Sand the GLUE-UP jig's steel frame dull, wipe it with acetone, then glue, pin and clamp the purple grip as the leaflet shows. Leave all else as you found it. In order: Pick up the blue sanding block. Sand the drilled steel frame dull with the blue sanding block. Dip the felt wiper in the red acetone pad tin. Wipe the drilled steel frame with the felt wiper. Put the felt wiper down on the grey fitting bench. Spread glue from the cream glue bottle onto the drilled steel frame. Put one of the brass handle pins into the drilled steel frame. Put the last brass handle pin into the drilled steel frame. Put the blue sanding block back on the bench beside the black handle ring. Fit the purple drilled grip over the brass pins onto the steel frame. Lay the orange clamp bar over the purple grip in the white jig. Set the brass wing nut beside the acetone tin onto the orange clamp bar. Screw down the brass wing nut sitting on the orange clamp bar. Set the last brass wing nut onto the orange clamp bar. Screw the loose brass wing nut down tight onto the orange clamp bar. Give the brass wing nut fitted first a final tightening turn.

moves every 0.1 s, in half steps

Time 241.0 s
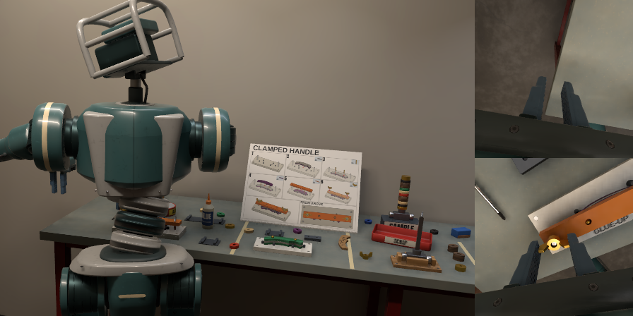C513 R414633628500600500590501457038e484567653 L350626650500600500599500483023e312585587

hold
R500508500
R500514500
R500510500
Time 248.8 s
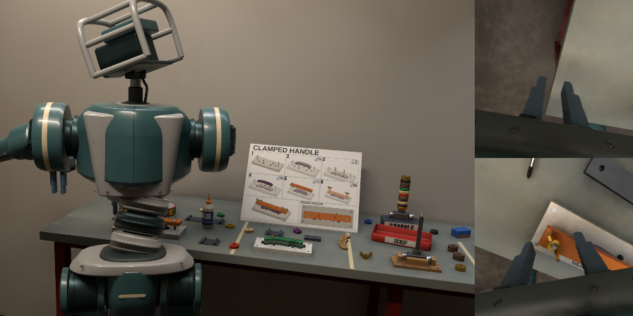C513 R414636628500600500586500551054e483566653 L350626650500600500599500483023e312585587

hold
hold
R500478500
R500458500
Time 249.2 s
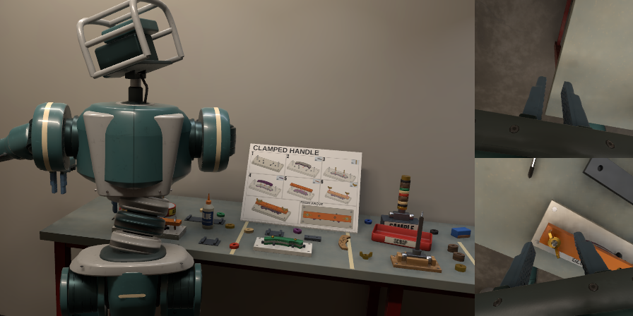C513 R414632628500600500586500551054e483565653 L350626650500600500599500483023e312585587

R500454500
R502462500
R502478500
hold
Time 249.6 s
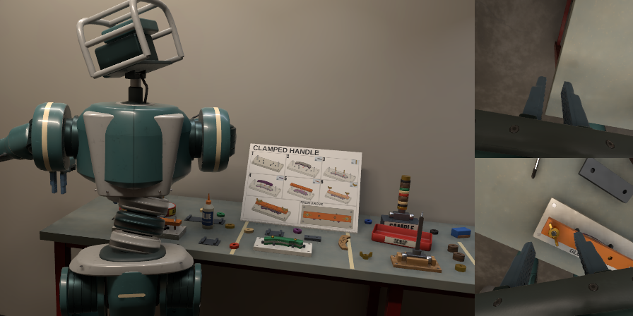C513 R414626628500600500586500551054e484560653 L350626650500600500599500483023e312585586

hold
hold
B499501496
B495506484
B489513467
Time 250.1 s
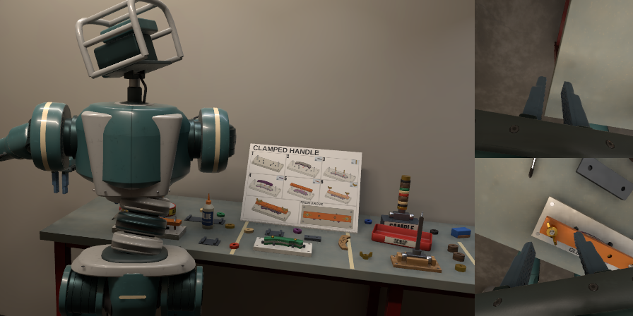C513 R415626628500600500587500549054e485560651 L351626651500600500598500481023e312585588

B485519452
B482524441
B481526436
B481526436
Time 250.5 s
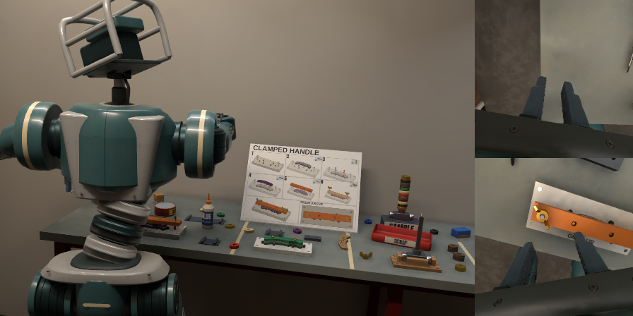C513 R419626621500600500595500531054e493560633 L361626656500600500593500462023e311585600

B482523441
B485519452
R500500500 B490513465
B495507482
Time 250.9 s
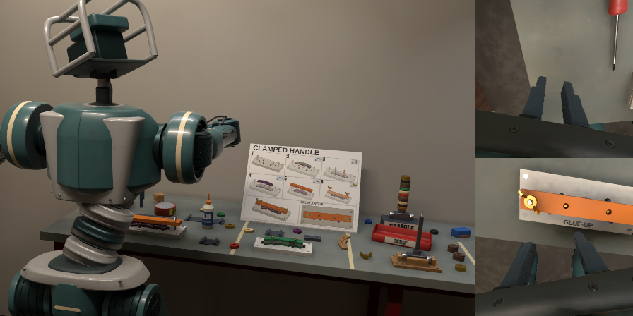C513 R422626615500600500598500518054e496560616 L369626658500600500587500450023e312585611

hold
hold
hold
hold
hold
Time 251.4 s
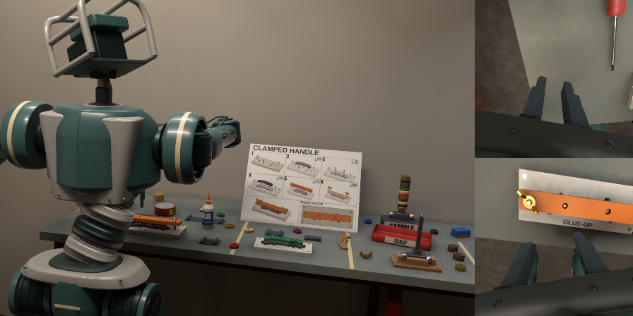C513 R422626616500600500598500518054e496560615 L369626658500600500587500450023e312585612

R547502493500524500508
R595504486500548500500
R615506481500558502500
R619506481500562500500
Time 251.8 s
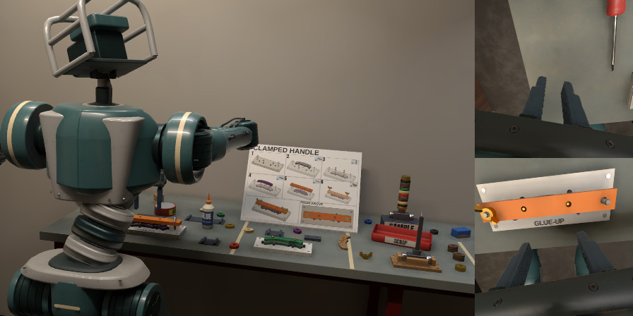C513 R439627613500600500599500488062e513560608 L369626658500600500587500450023e312585612

R619506479500564500500
R621506479500564500500
R621506479500562500500
R621506481500562500500e589492387
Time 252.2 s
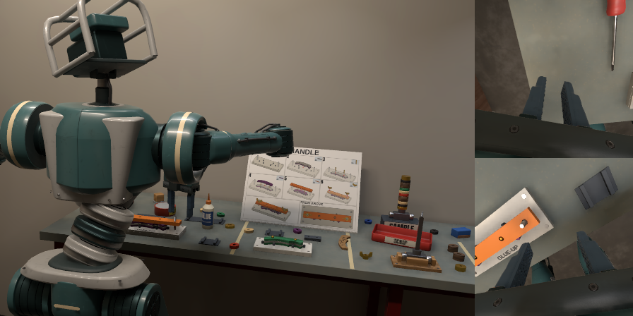C513 R466628608499600500582501443062e538561588 L369626658500600500587500450023e312585612

R621506481498562500500
R621506481498562498500
R623508479498562498500
R621506479500562500500
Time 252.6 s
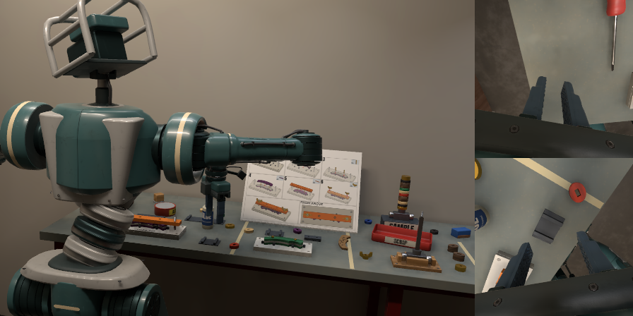C513 R493629604500600500545500411062e552561559 L369626658500600500587500450023e312585612

R621506481500562500500
R621506481500562498500
R621506481500562498500
R621506479500562500500
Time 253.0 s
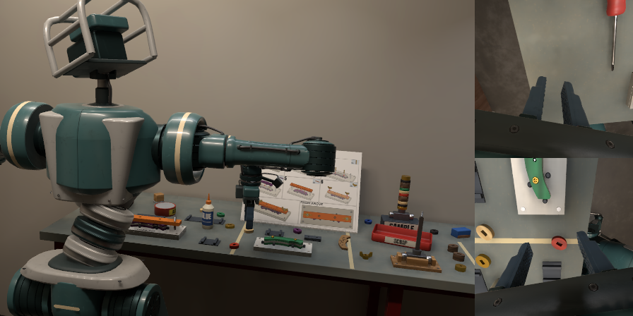C513 R520631600500600500499500400062e554561534 L369626658500600500587500450023e312585612

R621506479500562500500
R623504481500564498500
R621504481500564500500
R621506481500562500500
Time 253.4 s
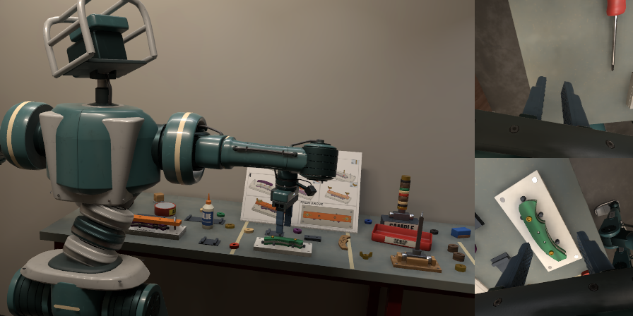C513 R544632596500600500457500410062e552560522 L369626658500600500587500450023e312585612

R621506479500562500500
R621506479500562498500
R621506481500562498500
R621506481500562500500
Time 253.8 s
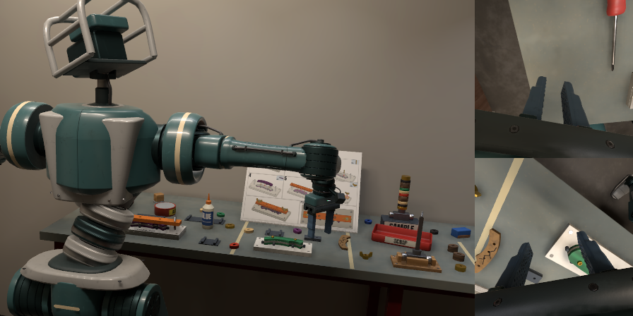C513 R571633591500600500420500440062e552560521 L369626658500600500587500450023e312585612

R619506481500562500500
R619506481500562498500
R611506485500558498500
R597504486500550500500
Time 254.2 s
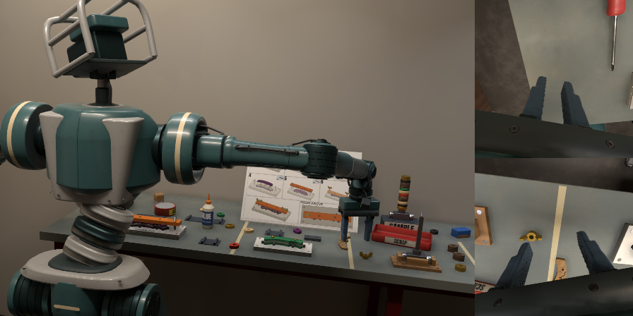C513 R600634586499600500401499490062e554561530 L369626658500600500587500450023e312585612

R558502493500530498500
R520502501500510498500e501498514
R502500502e500494504
hold
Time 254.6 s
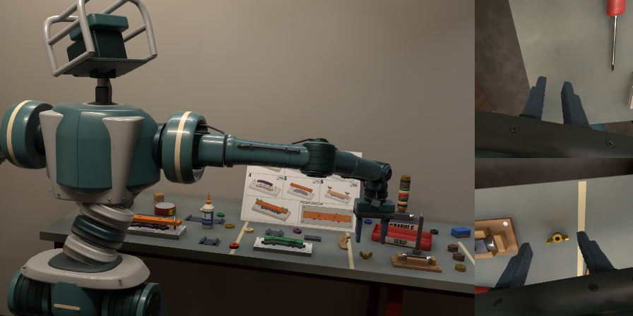C513 R608635585500600501400500504062e554561535 L369626658500600500587500450023e312584612

hold
hold
hold
R500500502
hold
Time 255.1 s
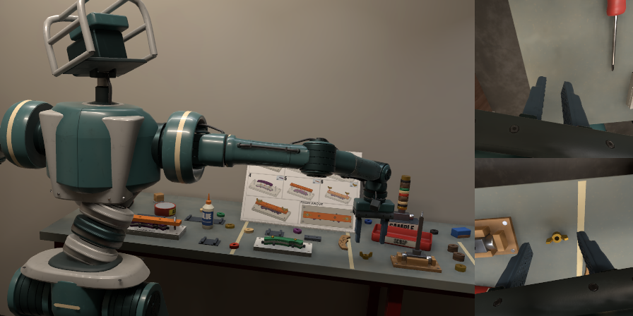C513 R608635585500600500400500503062e554561535 L369626658500600500587500450023e312584612

hold
hold
R499520512
R499540524500500500492
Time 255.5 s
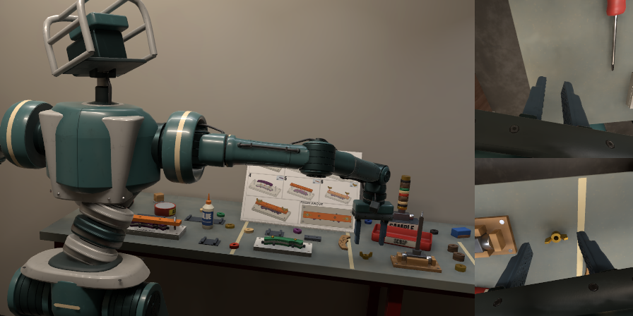C513 R608638587500600501400500503062e554562537 L369626658500600500587500450023e312584612

R501546522
R501542514
R500538506
R500532502
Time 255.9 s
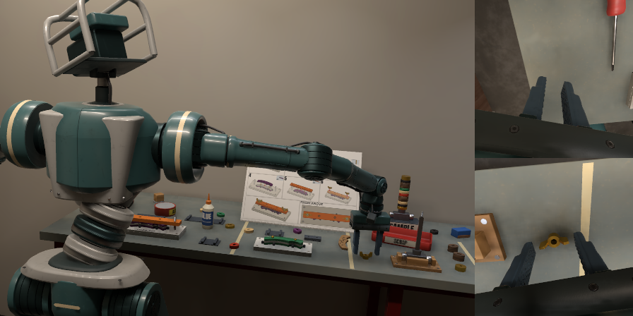C513 R608647590500600500400500503054e554565544 L369626658500600500587500450023e312584612

R500518500
hold
hold
R500500500500500500474
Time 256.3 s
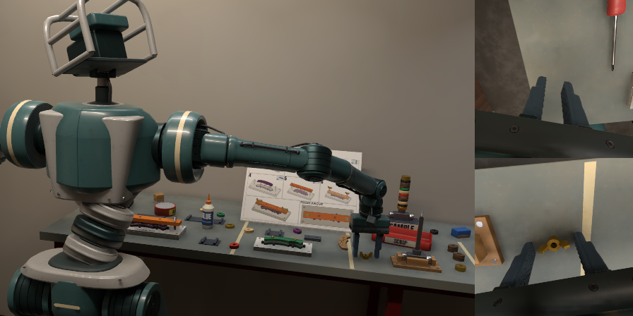C513 R608648590500600500400500503054e554566545 L369626658500600500587500450023e312584612

hold
hold
hold
hold
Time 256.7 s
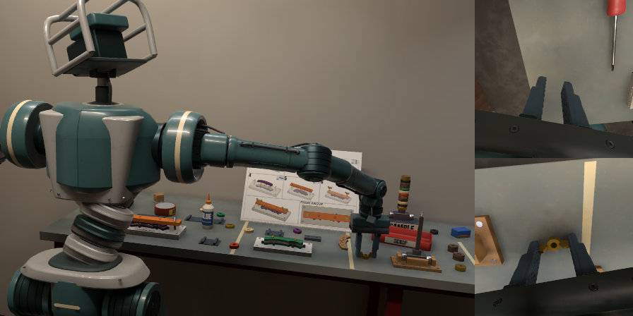C513 R608648590500600500400500503038e554566545 L369626658500600500587500450023e312584612

hold
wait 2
R498470502500498500500
R488442503500494500500
R453444507500480500500
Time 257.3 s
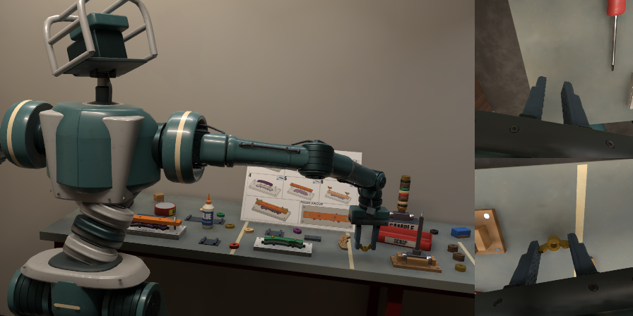C513 R605640590500600500400500499038e554563541 L369626658500600500587500450023e312584612

R417458515500464500500
R397468520498456500500
R388472523498454500500
R386474523500452502500
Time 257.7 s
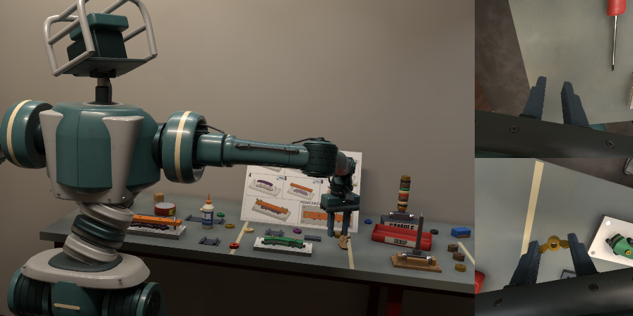C513 R582633595501600500406501466038e554560529 L369626658500600500587500450023e312584612

R386476523500452502500
R384476523500452502500
R386476523500452502500
R387478521498452502500
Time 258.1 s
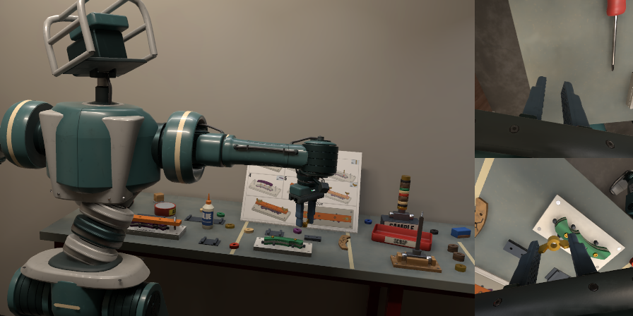C513 R560628600501600501422501438038e553559525 L369626658500600500587500450023e312584612

R384480523498450502500
R382482525500450500500
R384486523500452500500
R382490523498452502500
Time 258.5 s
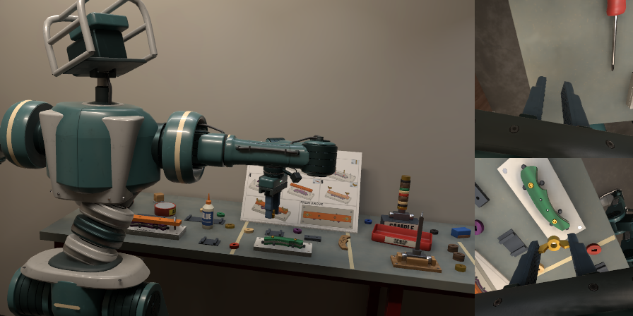C513 R531624605501600500455501411038e554560532 L369626658500600500587500450023e312584612

R382494523498450502500e502502572 Le500500500
R384498525500452500500
R384500525500452500500
R383506521500452502500
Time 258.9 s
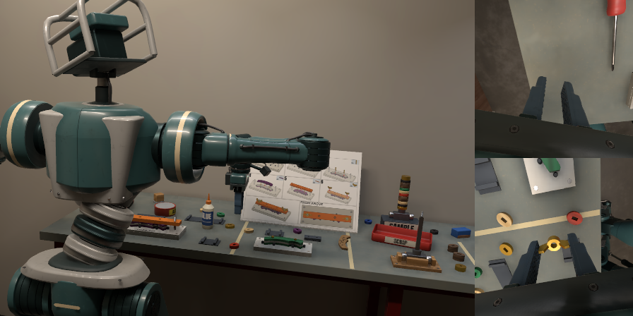C513 R505624611501600500491500400038e554561551 L369626658500600500587500450023e312584612

R382506523500452502500
R384506525500452500500
R384506523500452500500e453506611
R384506523500452502500e441504609
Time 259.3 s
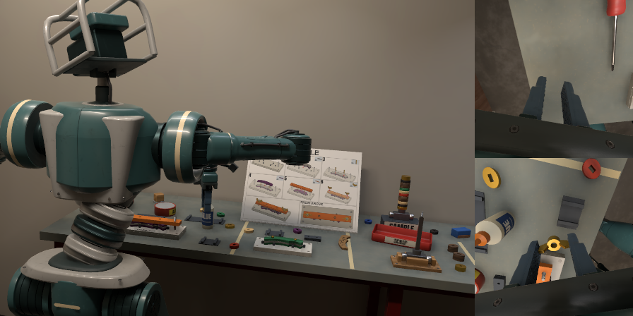C513 R479625616500600500529500404038e546563576 L369626658500600500587500450023e312584612

R386504523500454502500e432508602
R395504522500458500500e426510592
R409504519502462500500e431502574
R447504509502478502500e460504538
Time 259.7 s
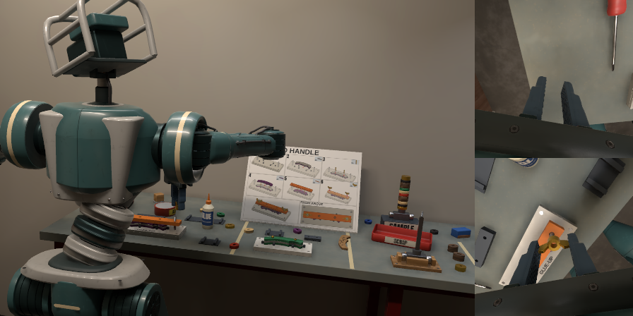C513 R457626620500600500556500417038e530564596 L369626658500600500587500450023e312585612

R486500503500494502500
hold
hold
hold
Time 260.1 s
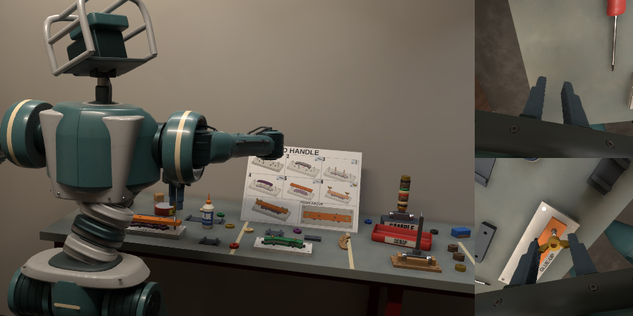C513 R457626620500600500557500418038e529565597 L369626658500600500587500450023e312584612

hold
R500500498
R500500498
hold
hold
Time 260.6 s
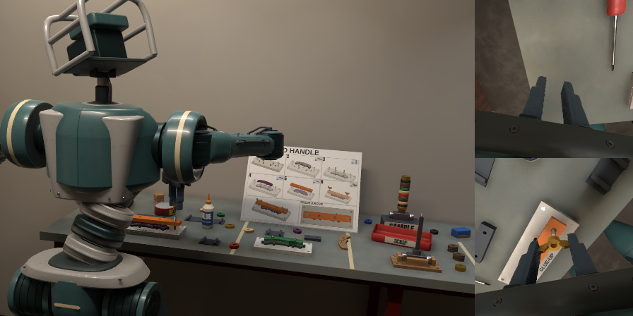C513 R457626620500600500557500418038e529565597 L369626658500600500587500450023e312584612

R498516500
R498532500
R498530500
R498520500
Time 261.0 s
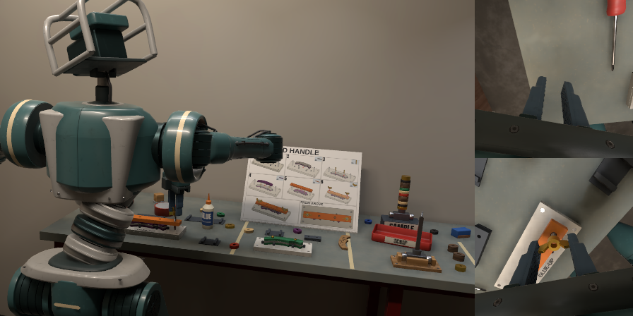C513 R457631620500600500557500418038e528567597 L369626658500600500587500450023e312584612

R500516500
R500512500
R500508500
hold
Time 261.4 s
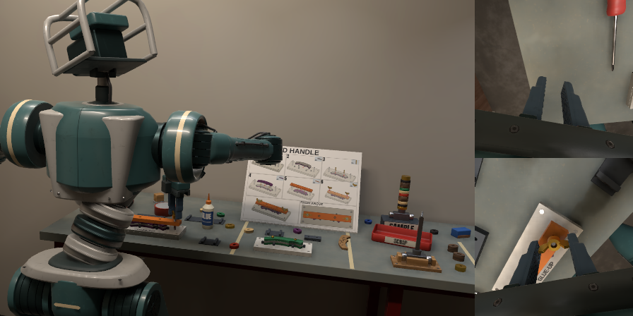C513 R457634620500600500557500418038e528569597 L369626658500600500587500450023e312584612

hold
hold
R500506500
R500514500
hold
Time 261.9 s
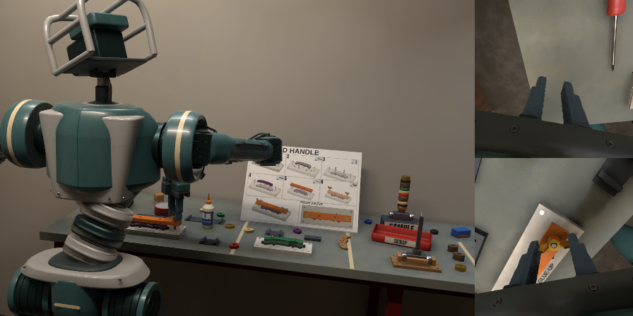C513 R457635620500600500557500418038e528570597 L369626658500600500587500450023e312584612

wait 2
R500506500
R500508500500506500500
R500508500500542500500
R500508500500582500500
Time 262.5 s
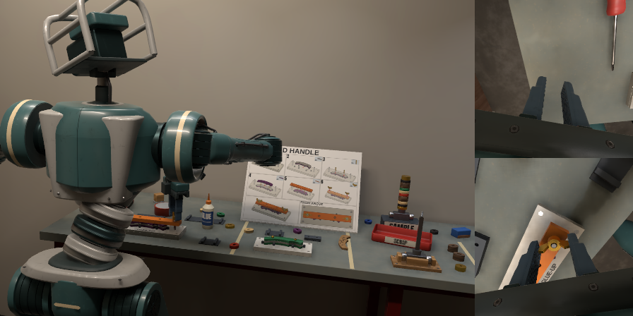C513 R457635620500600500545500411038e528570597 L369626658500600500587500450023e312584612

R500508500500598500500
R500508500500594502516e502512496
R500508500500558502500
R500506500500520500500
